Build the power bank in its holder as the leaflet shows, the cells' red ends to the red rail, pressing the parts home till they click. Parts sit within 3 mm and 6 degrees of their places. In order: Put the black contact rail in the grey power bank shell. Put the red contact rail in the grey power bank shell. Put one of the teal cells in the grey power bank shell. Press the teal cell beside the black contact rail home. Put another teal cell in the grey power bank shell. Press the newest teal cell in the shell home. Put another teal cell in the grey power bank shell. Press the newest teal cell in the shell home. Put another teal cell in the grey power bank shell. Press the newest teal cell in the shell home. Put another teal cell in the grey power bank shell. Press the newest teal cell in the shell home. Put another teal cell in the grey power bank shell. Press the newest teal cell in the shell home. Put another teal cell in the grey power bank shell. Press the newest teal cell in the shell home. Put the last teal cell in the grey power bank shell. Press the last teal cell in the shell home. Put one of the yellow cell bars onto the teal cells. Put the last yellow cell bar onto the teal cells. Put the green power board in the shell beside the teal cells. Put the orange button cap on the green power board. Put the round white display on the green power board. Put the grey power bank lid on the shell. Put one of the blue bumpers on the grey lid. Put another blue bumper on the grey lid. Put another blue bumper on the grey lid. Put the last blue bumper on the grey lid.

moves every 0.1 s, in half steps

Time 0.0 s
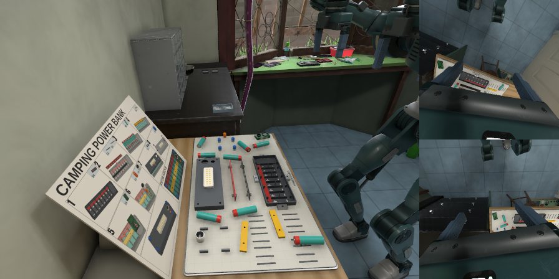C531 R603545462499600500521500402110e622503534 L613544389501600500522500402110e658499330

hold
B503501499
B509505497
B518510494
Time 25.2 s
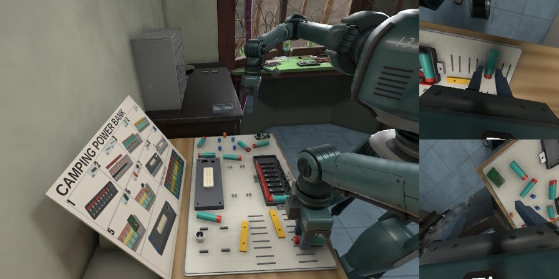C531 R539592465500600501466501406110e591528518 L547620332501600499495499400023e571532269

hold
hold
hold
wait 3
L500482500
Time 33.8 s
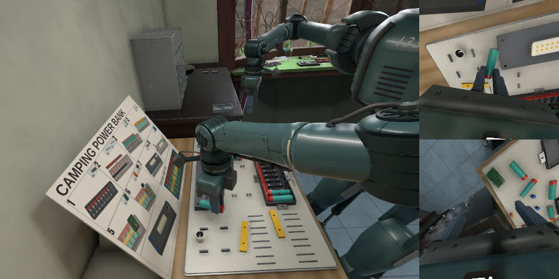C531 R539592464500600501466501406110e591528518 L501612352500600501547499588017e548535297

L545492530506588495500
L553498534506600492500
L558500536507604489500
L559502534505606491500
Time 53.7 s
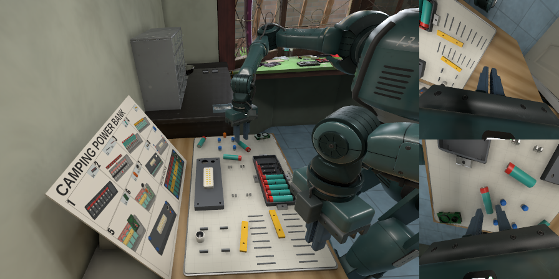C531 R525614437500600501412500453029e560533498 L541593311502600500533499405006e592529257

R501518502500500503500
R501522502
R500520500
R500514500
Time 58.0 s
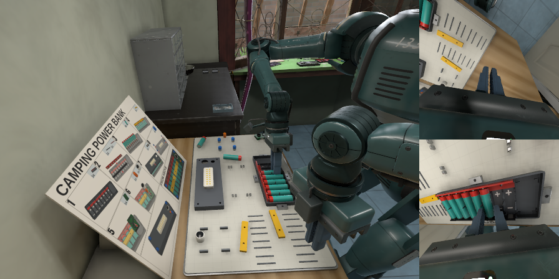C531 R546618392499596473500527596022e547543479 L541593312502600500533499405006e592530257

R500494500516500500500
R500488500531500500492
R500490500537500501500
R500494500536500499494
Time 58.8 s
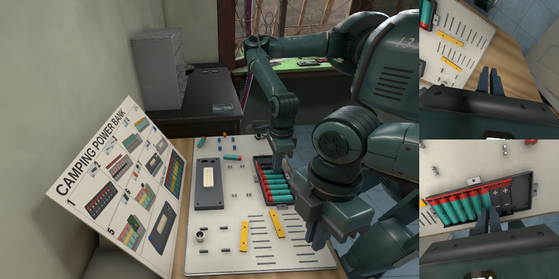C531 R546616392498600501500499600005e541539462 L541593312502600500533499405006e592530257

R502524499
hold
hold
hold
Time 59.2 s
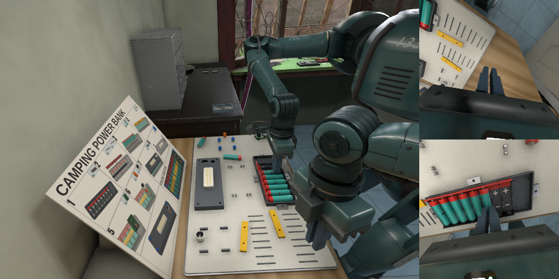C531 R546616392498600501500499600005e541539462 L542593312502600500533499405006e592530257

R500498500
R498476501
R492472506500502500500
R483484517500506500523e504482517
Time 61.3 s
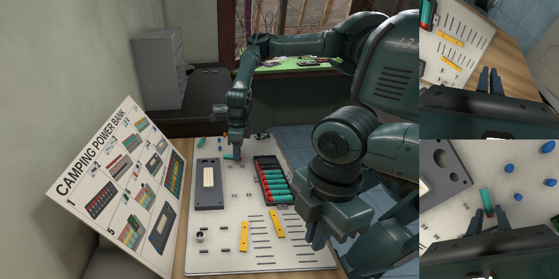C531 R518618416500600501523499597029e547539479 L541593311502600500533499405006e592530257

hold
hold
R500500500500500500471
hold
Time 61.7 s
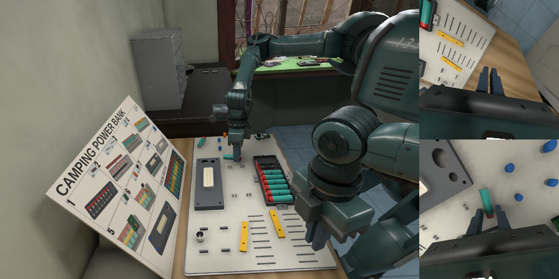C531 R518619416499600501523499597024e547539479 L541593311502600500533499405006e592530257

hold
hold
hold
hold
R500482500
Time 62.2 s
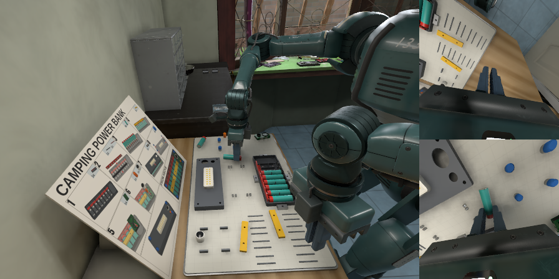C531 R518619416499600501523499597017e547539479 L541593311502600500533499405006e592530257

R500464500500498500500e501474504
R502460499501486502500
R506468495503470500500
R512480490504444499500
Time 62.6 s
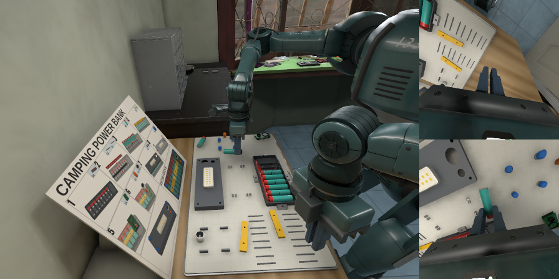C531 R519611415499600502512498599017e547534480 L541593311502600500533499405006e592530257

R515492487506420501500
R518500488507408502500
R519500485507402502500
R517500483505400503500e494488487
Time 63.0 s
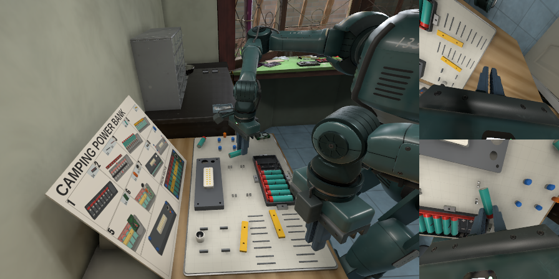C531 R522610412496600506449493586017e546533477 L541593311502600500533499405006e592530257

R517500483504400505500e496486488
R519500482504400507500e498486494
R519500482504400507500
R519500482501400507500
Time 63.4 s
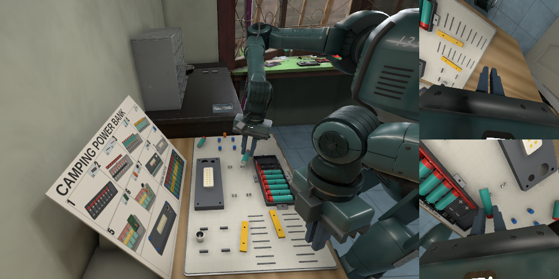C531 R526611409488599504408488537017e545530476 L541593311502600500533499405006e592530257

R518498480499400508500
R519498479499400508500
R521498478498400507500e505488509
R521500478495400507500
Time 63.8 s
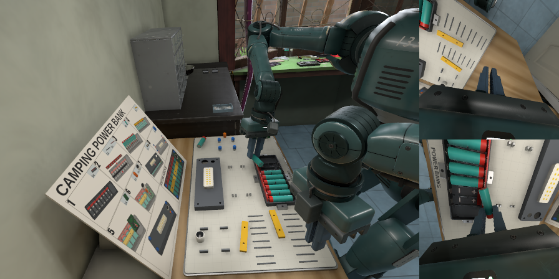C531 R530610404483598492412482456017e546529477 L541593311502600500533499405006e592530257

R522498479494400508500
R523498481492398506500
R525498480494402505500
R520500481493414504500e503498503
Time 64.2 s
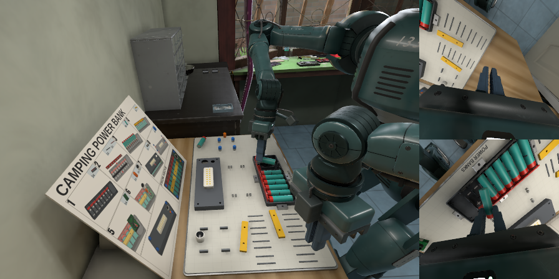C531 R535610400491597478465476409017e547528480 L541593312502600500533499405006e592530257

R517502486494430502500e501500502 Le500498500
R511506491496456501500e499502498
R506512495497480500500e497508497
R502512499500492500500
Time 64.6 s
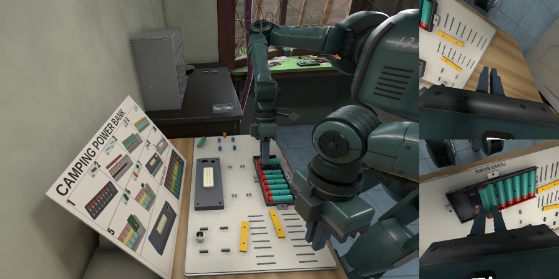C531 R538612397499596473499473404017e547529480 L541593311502600500533499405006e592529257

hold
R501500502
hold
R500500500
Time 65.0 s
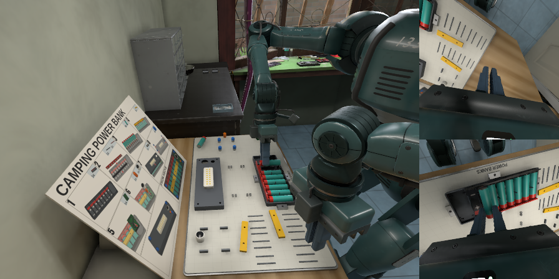C531 R538612397499596473501473404017e547529480 L541593311502600500533499405006e592529257

R500508500
R502518499
R503524500498500501500
R500522500498500501510
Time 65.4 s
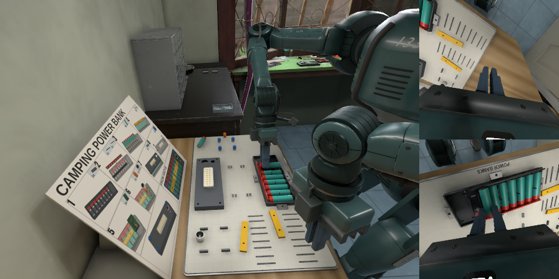C531 R538616397499596473501473404017e547531480 L541593311502600500533499405006e592529257

R500514500500500500505
hold
hold
R500498500503502500500
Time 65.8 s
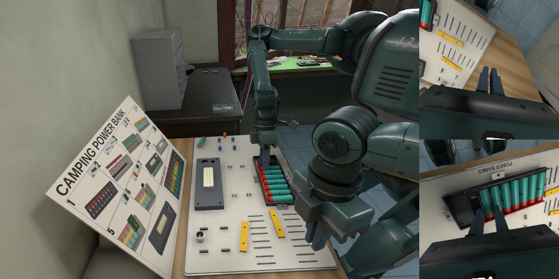C531 R538617397499596473501473404022e547532479 L541593311502600500533499405006e592529257

R500494500516502500500
R500488500528500500492
R497488500536500499500
R500492500536500499494
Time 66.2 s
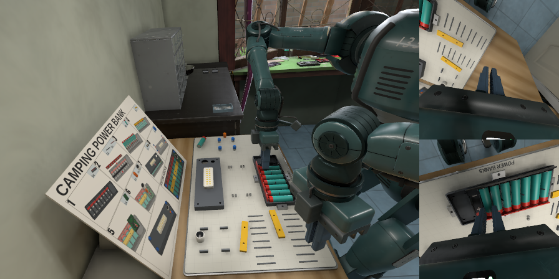C531 R538616397499600491500491400014e543528470 L541593311502600500533499405006e592529257

R500496500523500499500
R500502500
R501516502
R501528502
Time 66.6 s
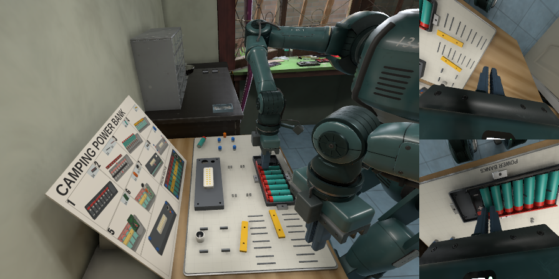C531 R538616397499600501500501400005e541528464 L541593312502600500533499405006e592529257

R500522500
hold
hold
hold
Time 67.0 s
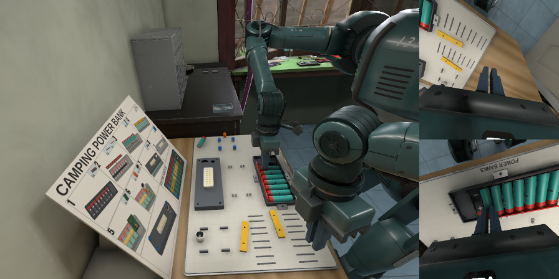C531 R538616397498600501500501400005e541528464 L542593312502600500533499405006e592529257

R503498500
R500476503e504478505
R490470510500510500500
R476480525500526500523
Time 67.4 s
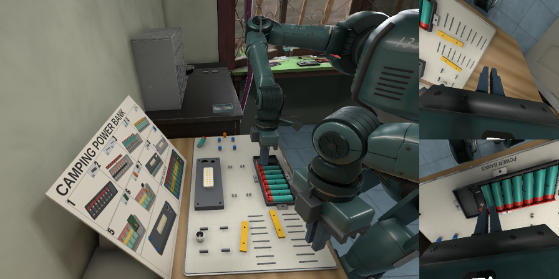C531 R537612399499600501494501400006e542525465 L542593311502600500533499405006e592529257

R450496549500554500500
R427500572500578500500
R414500588500592500500
R407502594500598500500
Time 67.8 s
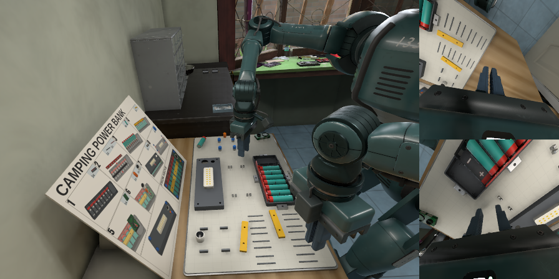C531 R523612413499600501447500415029e546525476 L541593311502600500533499405006e592529257

R405502596500600500500e520504540
R404502597500602500500e514502527
R404500597500602500500
R408502596501598502500
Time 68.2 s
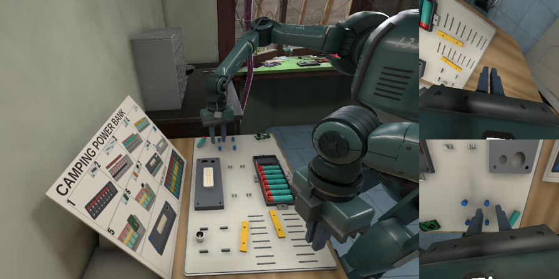C531 R500612436500600500401500485029e549527483 L541593311502600500533499405006e592529257

R419502584501588502500
R432502569501572502500
R456506544501546502500
R480510519501522502500
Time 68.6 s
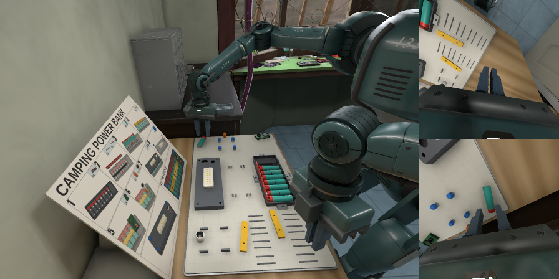C531 R488613449500600500405499531029e549530483 L541593311502600500533499405006e592529257

R493508504
hold
hold
hold
R502508499
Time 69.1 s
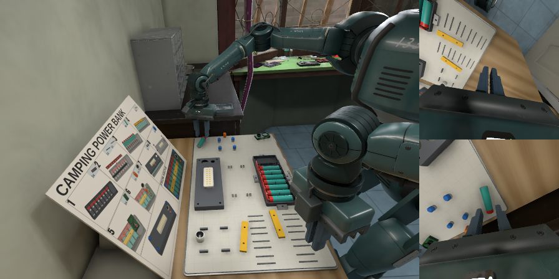C531 R487613449499600501405499532029e548531483 L541593311502600500533499405006e592529257

R502518499
R502524499
R500520500
R500512500
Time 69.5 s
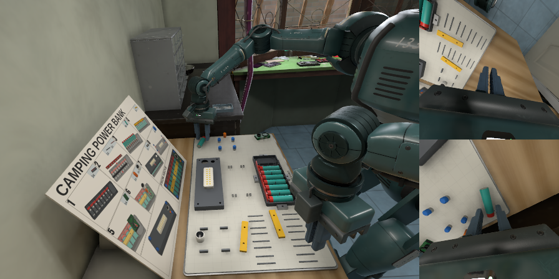C531 R487618449499600501405499532029e548533482 L541593311502600500533499405006e592529257

hold
hold
R500500500499500498471
hold
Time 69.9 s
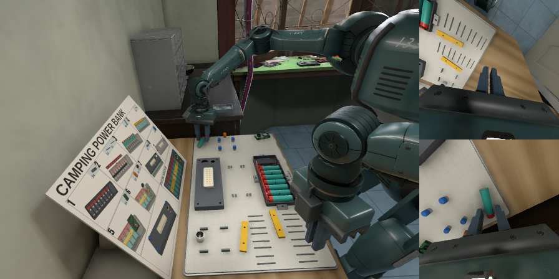C531 R487618449500600500405500532023e548533482 L541593311502600500533499405006e592529257

hold
R500500500
hold
hold
R500482500
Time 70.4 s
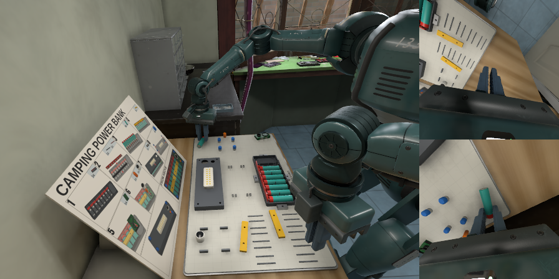C531 R487618449500600500405500532017e548533482 L541593311502600500533499405006e592529257

R502464499501496502500
R511460488501486502500
R528470474501470504500
R552484453501442507500e516470520
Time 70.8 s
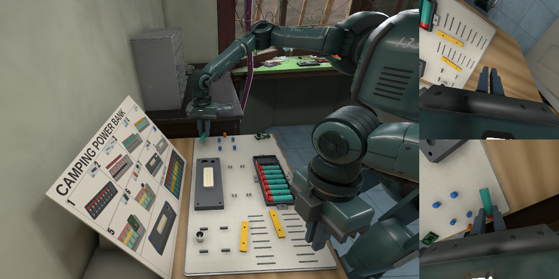C531 R490611446498600501402498520017e550529484 L541593311502600500533499405006e592529257

R573494435499420511500e516472520
R585498420497406513500
R589498417495400512500
R592498414492400512500
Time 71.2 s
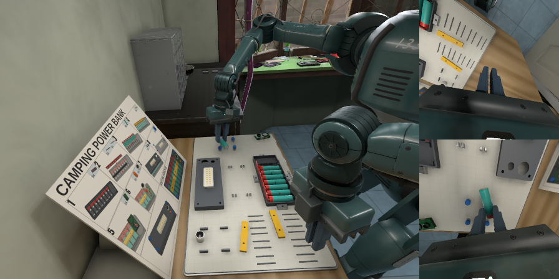C531 R507610430489599496411488455017e553525488 L541593311502600500533499405006e592530257

R594498413490400510500
R594498413488400507500e495500494
R594498416487402506500e491502489
R583498427487416503500e489506486
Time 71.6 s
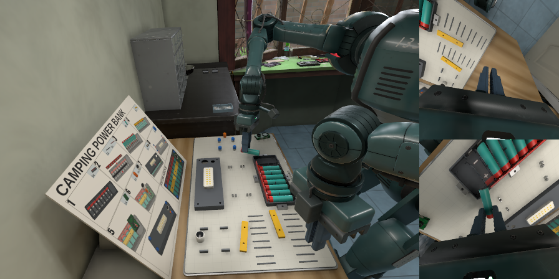C531 R528610412492598480466479408017e552525488 L541593311502600500533499405006e592529257

R568502441488432502500e486508480
R542508463493456501500e490508488
R522512482497478500500
R506508495
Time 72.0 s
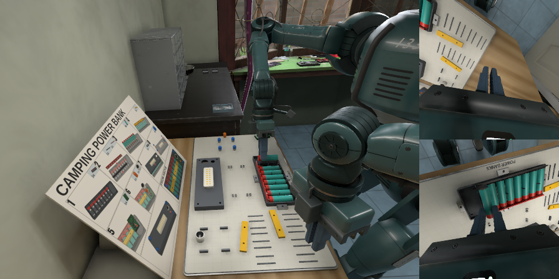C531 R538612403499596474500474404017e550527484 L541593311502600500533499405006e592530257

hold
hold
R500500500
R500502500
R500510500
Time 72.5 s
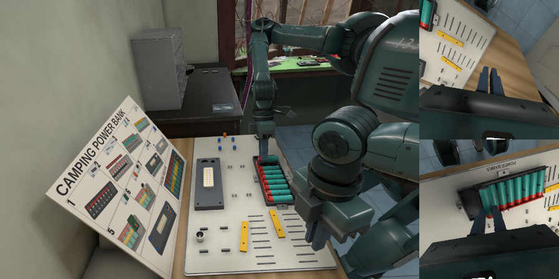C531 R538612403500596474501474404017e550527484 L541593311502600500533499405006e592530257

R500518500498500501500
R500524500
R500524500500500500510
R500516500500500500505
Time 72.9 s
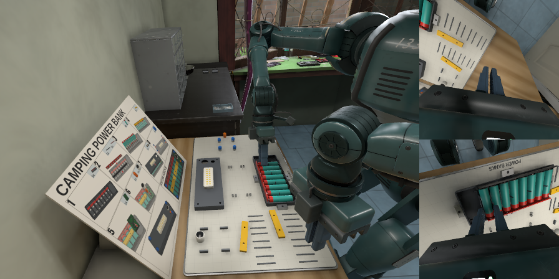C531 R538617403499596473501473404026e549530484 L541593311502600500533499405006e592530257

R500504500
hold
R500498500502500499500
R500494500516500500500
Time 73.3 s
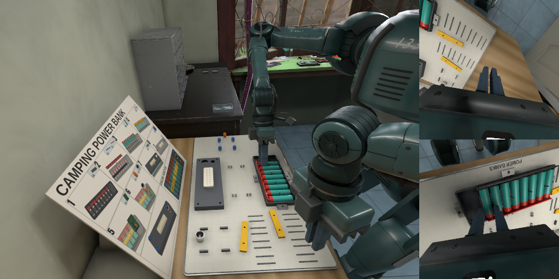C531 R538617403500596473501473404022e549530483 L541593311502600500533499405006e592530257

R500488500530500502492
R499488498537500501500
R500494500536500499494
R500498500523500499500
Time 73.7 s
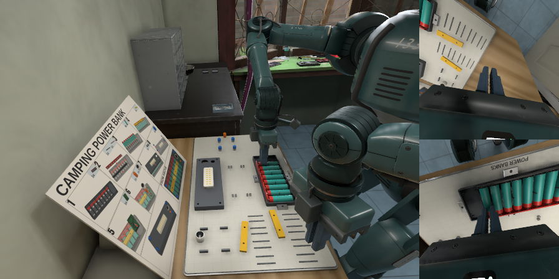C531 R538615403499600499500499400006e543525470 L541593311502600500533499405006e592530257

R501502502
R500516503
R500528500 L500500500
R500524500
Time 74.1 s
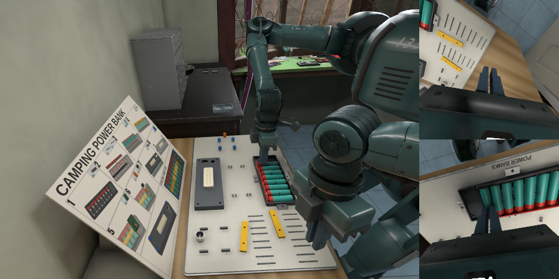C531 R538616403498600501500501400006e543526468 L542593312501600500533499405006e592530257

hold
hold
hold
R501498502e500492497 L496500511500486500521
R503472503 L494500528500468500500
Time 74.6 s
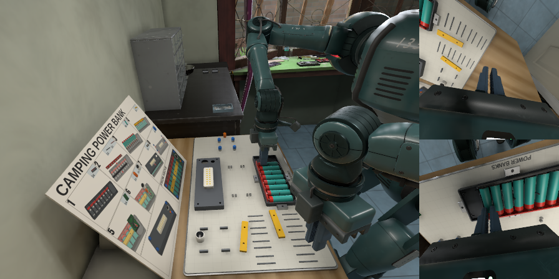C531 R538616403499600501500501400006e543525468 L542593312502600500534499406006e591529257

R500448513500502500500 L492498553500444500500
R500434531500506500500 L491500572501422502500
R499424565500510500500 L489514584501408502500
R500418598500516500500 L488530587500402500500e421492549
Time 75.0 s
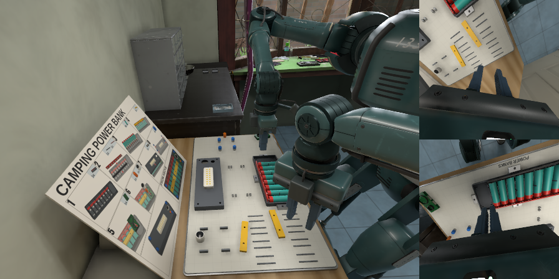C531 R538603410499600501496501400006e548517478 L539595326501600500579499438027e579528263

R502432620500520500500e586470618 L488554587500404500500
R503454630500520500500e598490616 L488574580500410500500
R504478631502520499500e602510605 L490586560503432500500
R504494631502522499500e607534596 L495584538503454500500
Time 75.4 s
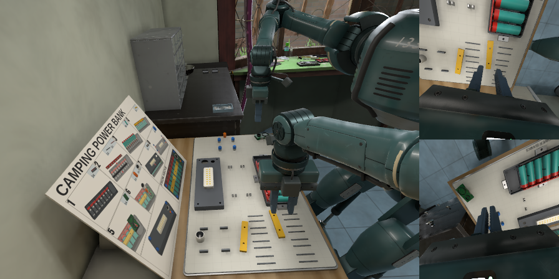C531 R539592437499600500481500402006e568514502 L537609343501600500600499496027e563532276

R502500625502522499500e604554583 L498564517501478502500
R502500620502520499500e599550564 L499542506
R502502591503514500500
R500502557503508500500 L500506497500500500500
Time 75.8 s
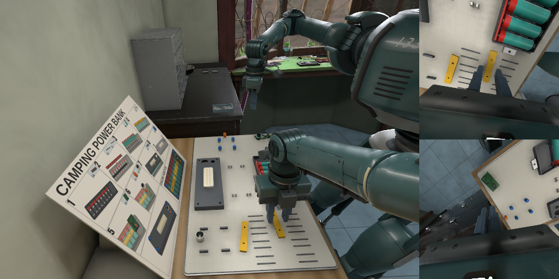C531 R539592459500600500469500405006e589524516 L537619345501600500600499506027e560537279

R500502528
R499500511500502500500
hold
hold
